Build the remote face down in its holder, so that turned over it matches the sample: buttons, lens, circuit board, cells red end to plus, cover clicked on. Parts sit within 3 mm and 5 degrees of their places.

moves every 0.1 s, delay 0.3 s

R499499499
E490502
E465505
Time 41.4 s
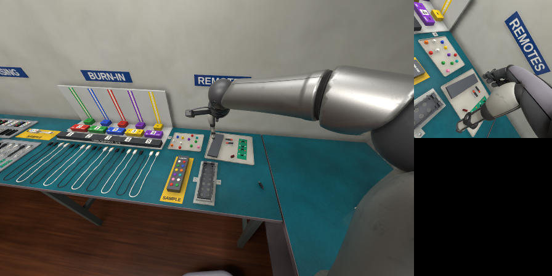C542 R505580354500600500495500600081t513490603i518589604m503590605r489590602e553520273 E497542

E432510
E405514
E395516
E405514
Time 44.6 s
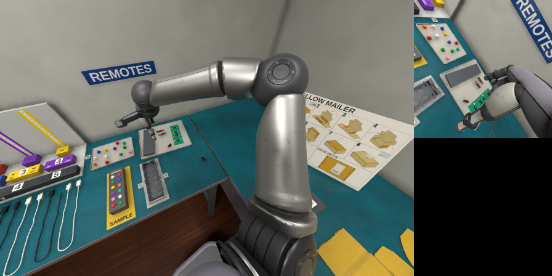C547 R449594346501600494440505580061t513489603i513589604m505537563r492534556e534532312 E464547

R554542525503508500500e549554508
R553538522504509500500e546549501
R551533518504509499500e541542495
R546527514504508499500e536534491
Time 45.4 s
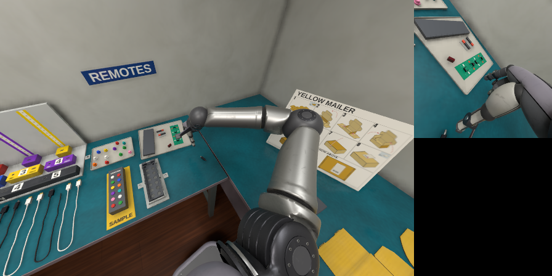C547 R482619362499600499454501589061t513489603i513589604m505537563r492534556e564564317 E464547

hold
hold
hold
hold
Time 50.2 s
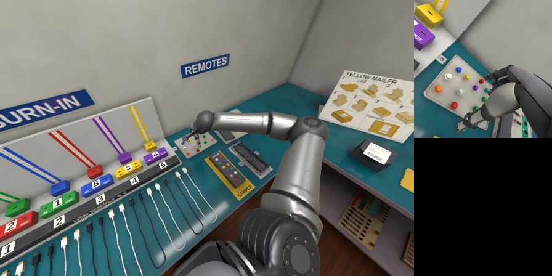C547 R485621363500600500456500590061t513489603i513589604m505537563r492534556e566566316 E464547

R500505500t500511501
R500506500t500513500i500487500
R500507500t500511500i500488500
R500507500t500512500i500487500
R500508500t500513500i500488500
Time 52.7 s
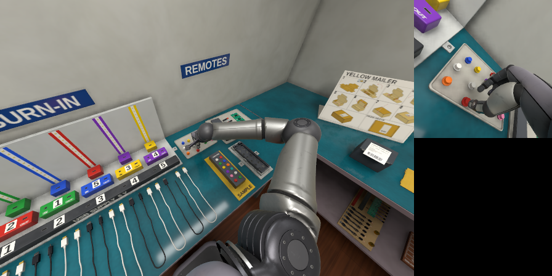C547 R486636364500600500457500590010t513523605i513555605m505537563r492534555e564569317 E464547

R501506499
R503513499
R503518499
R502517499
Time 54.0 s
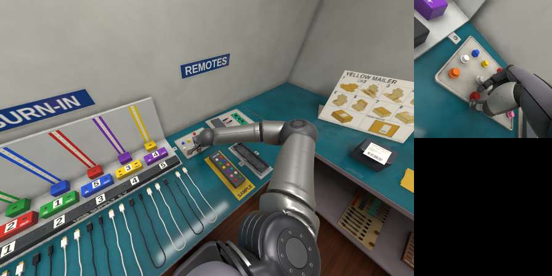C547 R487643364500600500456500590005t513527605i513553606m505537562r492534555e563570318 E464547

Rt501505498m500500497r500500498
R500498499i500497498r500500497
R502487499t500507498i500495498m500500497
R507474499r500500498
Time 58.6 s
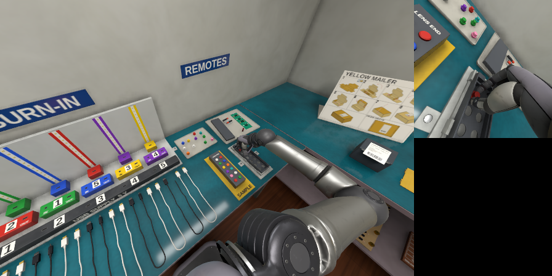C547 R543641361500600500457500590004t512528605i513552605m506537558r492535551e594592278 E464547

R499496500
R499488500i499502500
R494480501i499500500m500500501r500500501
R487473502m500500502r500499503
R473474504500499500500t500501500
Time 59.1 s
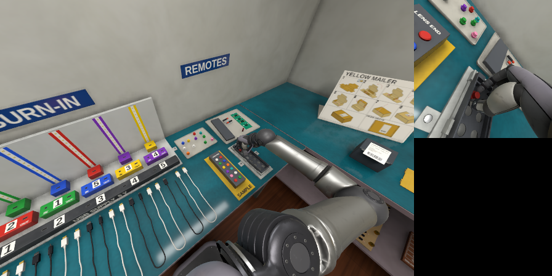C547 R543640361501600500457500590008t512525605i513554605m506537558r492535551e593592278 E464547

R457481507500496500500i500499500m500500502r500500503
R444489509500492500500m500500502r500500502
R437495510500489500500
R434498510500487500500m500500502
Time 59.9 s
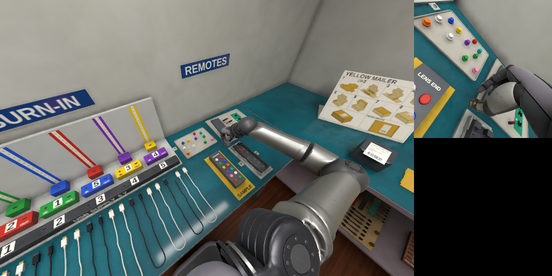C547 R516631366501600500445501584007t512525605i513554605m506537562r492534555e584580300 E464547

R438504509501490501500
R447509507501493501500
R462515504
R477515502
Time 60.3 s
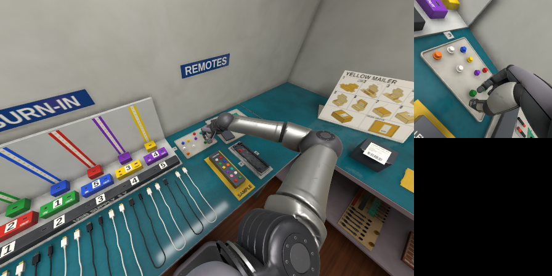C547 R494631369501600499432501573007t512525605i513553605m506537562r492534555e569570314 E464547

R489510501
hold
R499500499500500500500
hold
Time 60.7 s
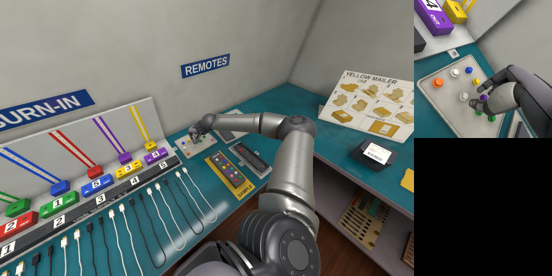C547 R482636371500600500429500570007t512525605i513553605m506537562r492534555e560567319 E464547

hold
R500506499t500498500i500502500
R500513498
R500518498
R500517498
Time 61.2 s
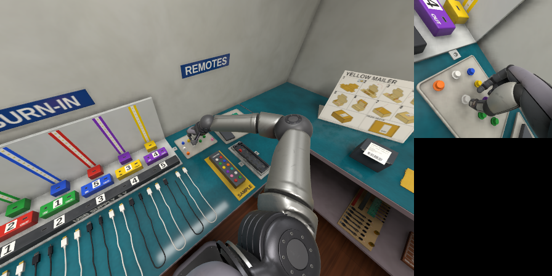C547 R481636371500600500429500570007t512525605i513554605m506537562r492534555e559567320 E464547

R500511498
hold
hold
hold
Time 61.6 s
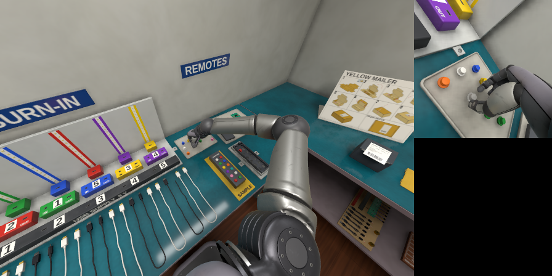C547 R482642371500600500429500570010t512523605i513555605m506537562r492534555e558569320 E464547

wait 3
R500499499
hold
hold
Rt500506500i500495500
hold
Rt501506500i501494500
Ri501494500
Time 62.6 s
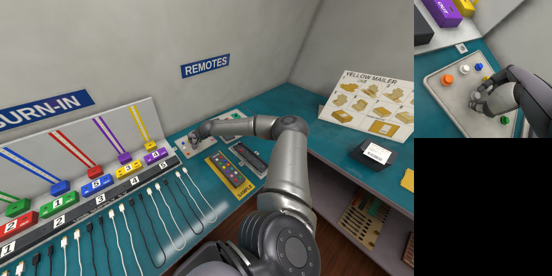C547 R482643371500600500429500570009t512524605i513554606m506537562r492534555e558569320 E464547

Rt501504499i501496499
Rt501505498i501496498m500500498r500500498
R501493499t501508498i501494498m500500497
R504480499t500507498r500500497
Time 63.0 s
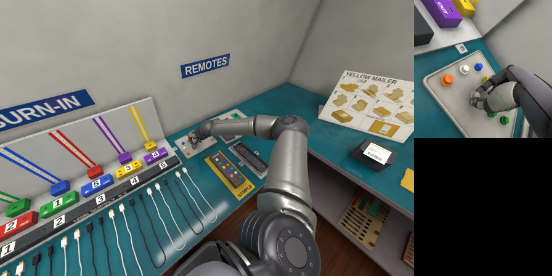C547 R482643371500600500429500570003t513528605i513550606m506537562r492534555e558569320 E464547

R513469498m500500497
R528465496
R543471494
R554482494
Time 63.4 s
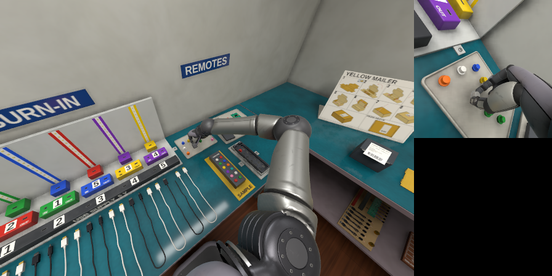C547 R483638371500600500429500570001t512530605i514550606m506537559r492534552e561568319 E464547

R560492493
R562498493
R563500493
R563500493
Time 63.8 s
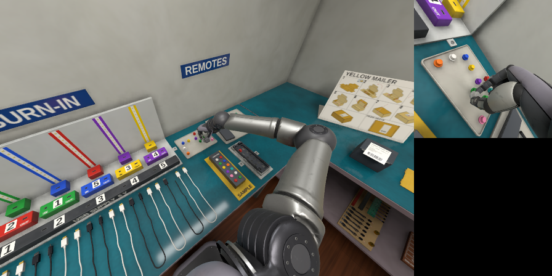C547 R500630369500600500429500570001t512530605i514550606m506537558r492534552e576572309 E464547

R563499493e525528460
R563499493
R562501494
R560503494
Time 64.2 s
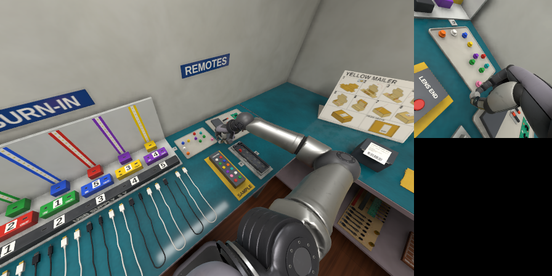C547 R522630367500600500429500570001t512530605i514550606m506537558r492534552e587584295 E464547

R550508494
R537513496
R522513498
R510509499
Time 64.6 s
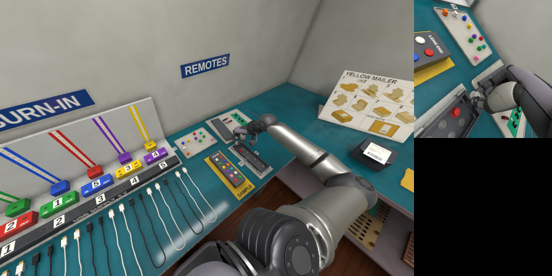C547 R542631365500600500429500570001t512530605i514550606m506537558r492534552e592590283 E464547

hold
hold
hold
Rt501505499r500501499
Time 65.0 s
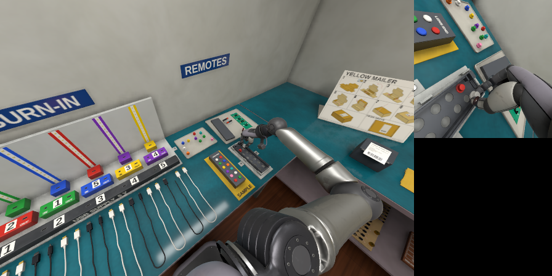C547 R548635364500600500429500570001t512530605i514550606m506537558r492534552e593592281 E464547

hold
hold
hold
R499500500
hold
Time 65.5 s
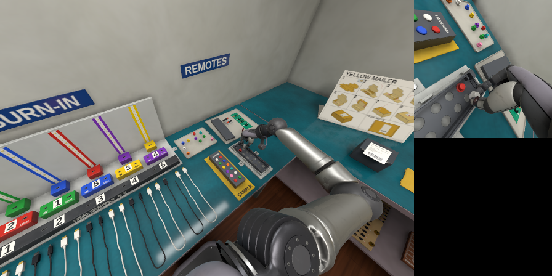C547 R548635364500600500429500570002t513529605i514550606m506537558r492535551e593592281 E464547

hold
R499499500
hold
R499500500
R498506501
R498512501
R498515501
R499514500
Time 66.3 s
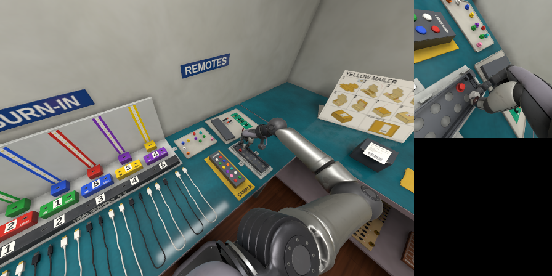C547 R548636365500600500429500570002t513529605i514550606m506537558r492535551e592591281 E464547

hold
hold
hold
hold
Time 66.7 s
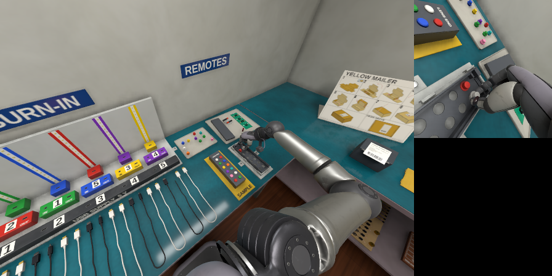C547 R548640365500600500429500570002t513529605i514550606m506537558r492535551e592591281 E464547

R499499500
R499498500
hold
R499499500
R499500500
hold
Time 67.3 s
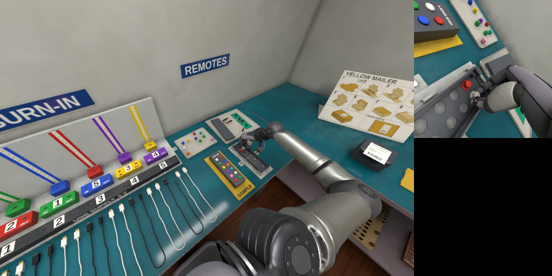C547 R548640365500600500429500570002t513529605i514550606m506537558r492535551e592591282 E464547

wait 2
Rt501503499i500497499
Rt500501500i500500501
Rt500498500i500502500
Rt500497500i500503500
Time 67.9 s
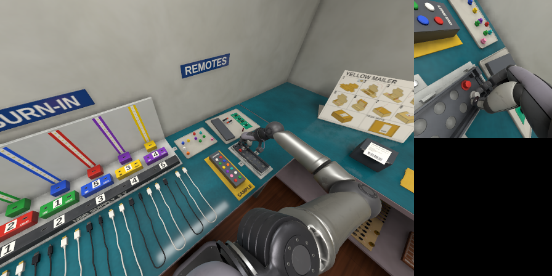C547 R548640365500600500429500570002t513529605i513550606m506537558r492535551e592591282 E464547

Rt500496500i500504499
Rm500500501
Ri499501500m500500502r500499502
Ri499500500r500499503
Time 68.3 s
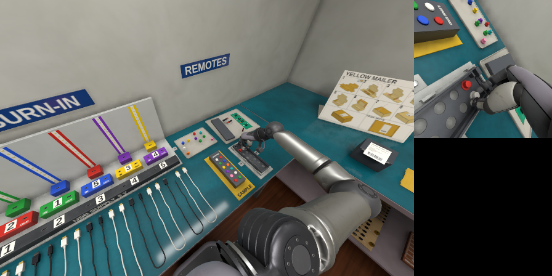C547 R548640365500600500429500570006t513526605i513553606m506537558r492535551e592591282 E464547

R499496499t500500499m500500502r500499504
R499488499i500499499
R495480500m499500502
R487474502
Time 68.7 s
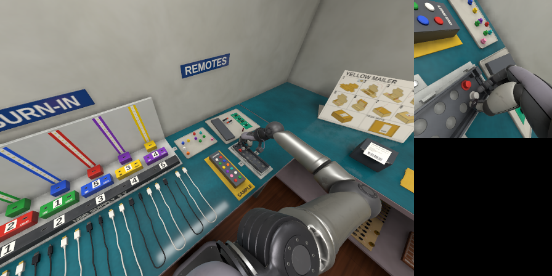C547 R548640365500600500429500570008t513525605i513554606m506537560r492534554e592591282 E464547

R472475504m500500502
R454482506500499500500m500500501
R438489508500498500500
R428495510500497500500
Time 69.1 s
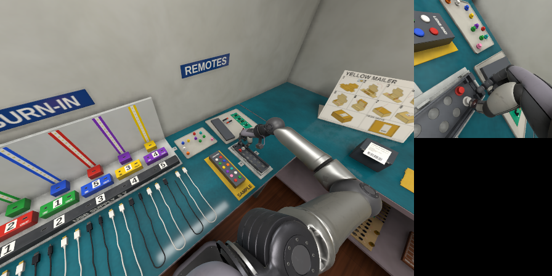C547 R544633366500600500429500570008t513525604i513553605m505537562r492533555e592590283 E464547

R424498510500496500500
R422500510500496500500
R421500510501495500500
R421500510501495500500
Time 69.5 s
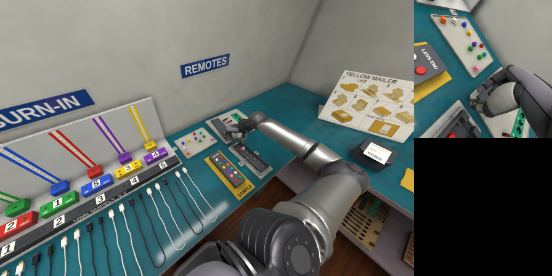C547 R522630369500600500427500568008t513525604i513553605m505537562r492533555e586582297 E464547

R421499510500495500500
R422500509500496501500
R425501509500497501500
R431504508501497501500
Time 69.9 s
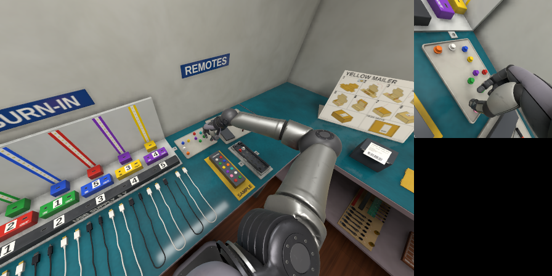C547 R495630373501600500423501564008t513525604i513553605m505537562r492533555e570570313 E464547

R444508506
R460514504
R477515502
hold
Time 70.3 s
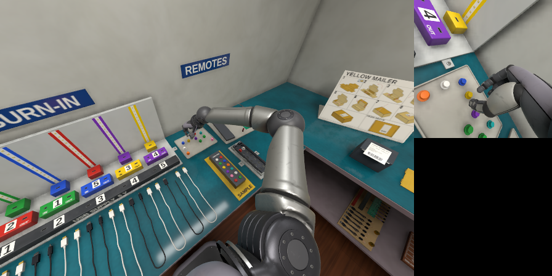C547 R472632376500600500421500561008t513525604i513553605m505537562r492533555e550564323 E464547

hold
R499500499
hold
hold
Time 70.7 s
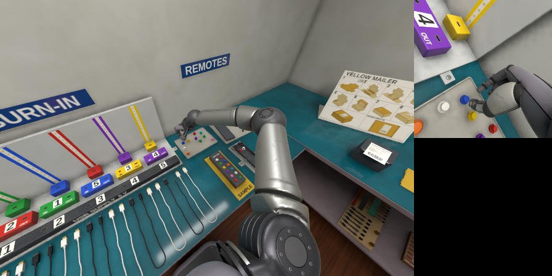C547 R466636377500600500421500561008t513525604i513553605m505537562r492533555e543565325 E464547

hold
hold
R500499498
R501498498
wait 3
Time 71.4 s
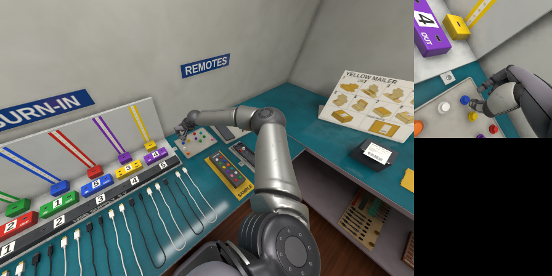C547 R466636377500600500421500561008t513525604i513553605m505537562r492533555e543565325 E464547

R500507498t500498500i500502500
R500514497
R500519497499500499500
R500518498
R500512498
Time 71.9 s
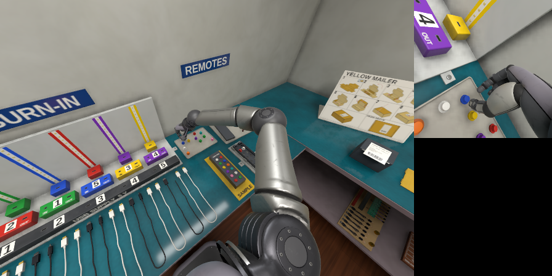C547 R466637376500600500421500561009t513524604i513554605m505537562r492533555e543566325 E464547

hold
hold
hold
hold
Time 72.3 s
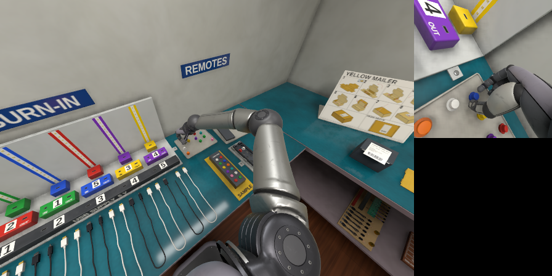C547 R466643376501600499421501561010t512523604i513555605m505537562r492533555e542567326 E464547

Rt500504500i500497500
hold
Ri500497500
Rt500503500i500496500
Rt500503500
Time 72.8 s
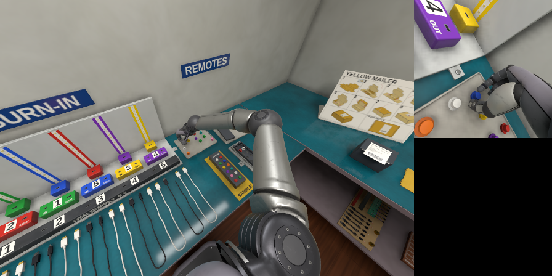C547 R466643376501600499421501561007t513526604i513553605m505537562r492533555e542567326 E464547

hold
hold
Rt500502499i500497499m500500498r500501498
R501492499t501504499i501495499m500500497r500500498
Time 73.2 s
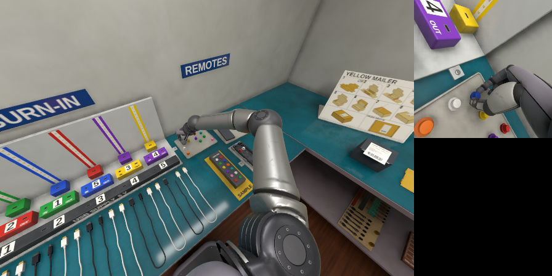C547 R466643376501600499421501561004t513528604i513551605m505537562r492533555e542567326 E464547

R504479498r500500497
R516468495m500500497r500500498
R535465490t500504499e544492486
R554472485r500501499e561502478
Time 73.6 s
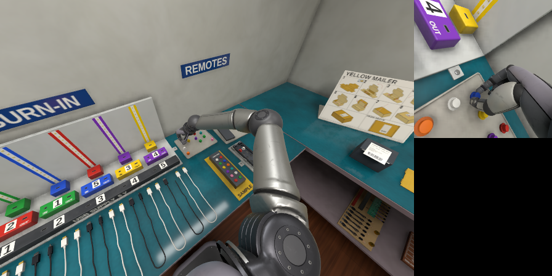C547 R467640376501600499421501561003t513528604i513550605m505537560r492534553e543566325 E464547

R568483482
R575492480500500500500
R577497478
R578499478
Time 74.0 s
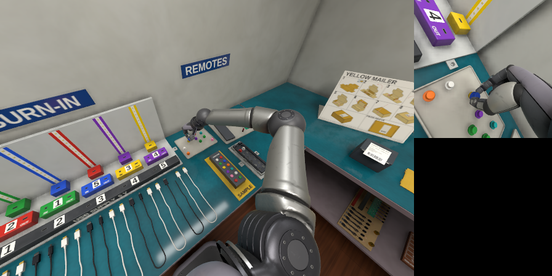C547 R482631372500600500421501561003t513528604i514549605m505537558r492535551e560566319 E464547

R578500478
R579500478
R579500478
R576501479
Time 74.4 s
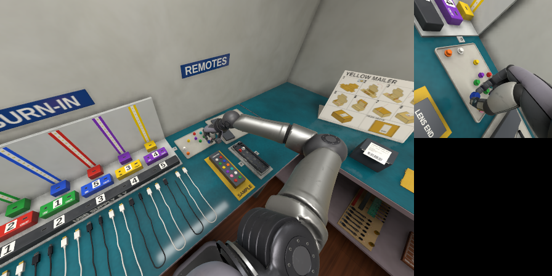C547 R509630365500600500421500561002t513528604i514549605m505537558r492535551e582578302 E464547

R571503481
R559508484
R543514488
R525515493
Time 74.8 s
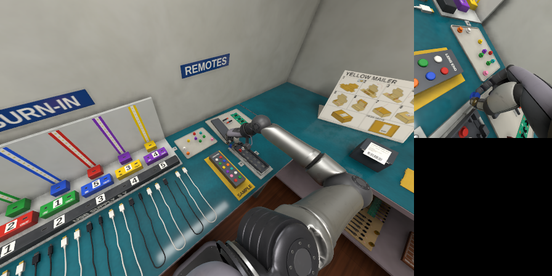C547 R535630359500600500421500561002t513528604i514549605m505537558r492535551e592593283 E464547

R512510497
hold
hold
hold
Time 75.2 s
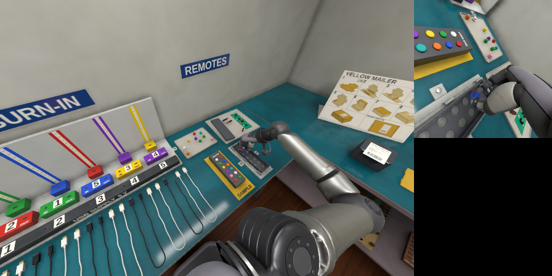C547 R546635356500600500421500561002t513528604i514549605m505537558r492535551e593596275 E464547

hold
hold
R498500500
R498500501
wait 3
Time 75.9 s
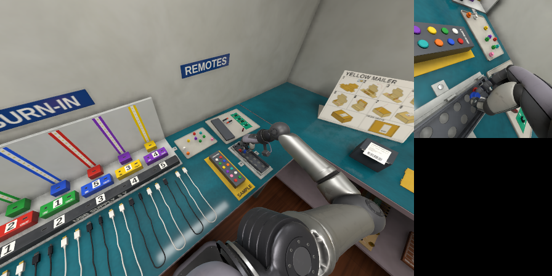C547 R546635356501600500421501561002t513528604i514549605m505537558r492535551e593596275 E464547

R499506500
R498512501
R498516501
R499515500
R499509500501500500500
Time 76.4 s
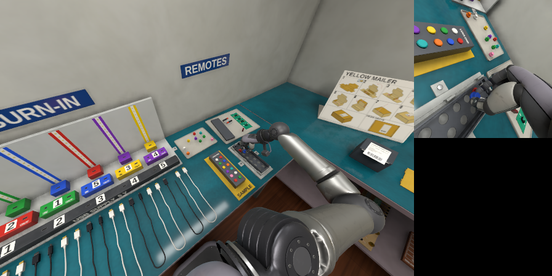C547 R546636356500600500421501561002t513528604i514549605m505537558r492535551e593596275 E464547

R499504499
hold
hold
hold
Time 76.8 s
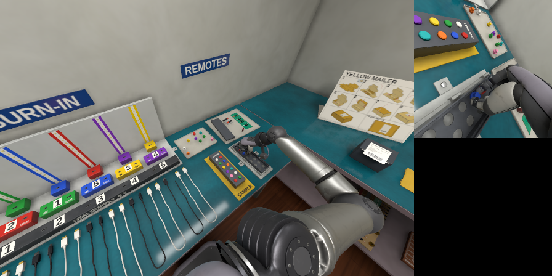C547 R546641356500600500421500561002t513528604i514549605m505537558r492535551e593597275 E464547

Rt501502500i500498500
Rt500501500i500499500
Rt500498500i500502500
Rt500498500i500503500
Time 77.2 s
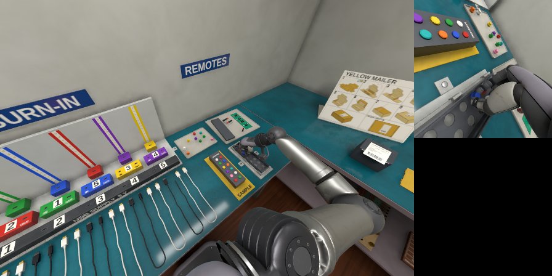C547 R546641356500600500421500561003t513528604i513549606m505537558r492535551e593597275 E464547

hold
hold
hold
hold
